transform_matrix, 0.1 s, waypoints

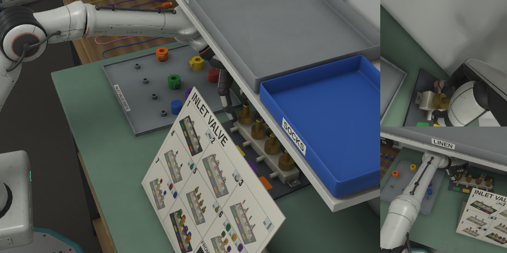R 788 24 63, -2 -44 -90, 100 -10 2, 28, tips 21 32 177, 22 99 179, 9 62 98, -14 58 87, -31 57 79. Base. Camera 407 -1131 1130, 14 72 -68, 98 -22 -3
matrix: 0.096 0.995 -0.024 0.788 0.893 -0.096 -0.439 0.024 -0.439 0.021 -0.898 0.063; gripper: 0.028; thumb: 0.021 0.032 0.177; index: 0.022 0.099 0.179; middle: 0.009 0.062 0.098; ring: -0.014 0.058 0.087; little: -0.031 0.057 0.079
base: 0.000 0.000 0.000

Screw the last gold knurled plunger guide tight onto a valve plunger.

matrix: -0.146 0.985 0.096 0.788 0.894 0.173 -0.414 0.024 -0.424 0.025 -0.905 0.063; gripper: 0.024; thumb: 0.022 0.034 0.177; index: 0.022 0.099 0.178; middle: 0.009 0.061 0.102; ring: -0.014 0.058 0.090; little: -0.031 0.057 0.081
